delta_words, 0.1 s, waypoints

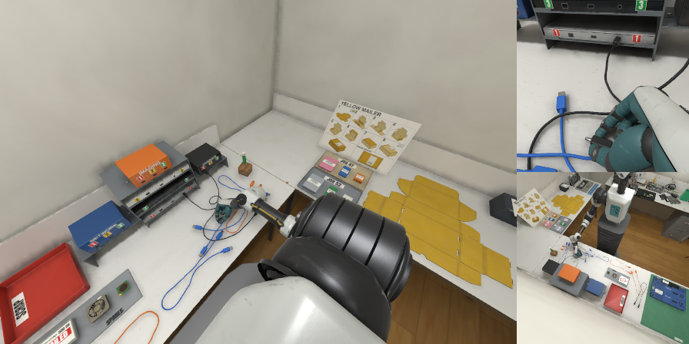R -180 734 364, -40 78 -48, -77 0 64, 0, tips 16 35 124, 16 57 125, 6 44 71, -10 40 63, -21 39 57. Base. Head -50 48. Camera 748, 0 75 67, 100 0 0

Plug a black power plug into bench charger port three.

R right 1 up 5 away 1 close 1t500506498i501495498m500500498r500500498l501501498 B500500500 E501500
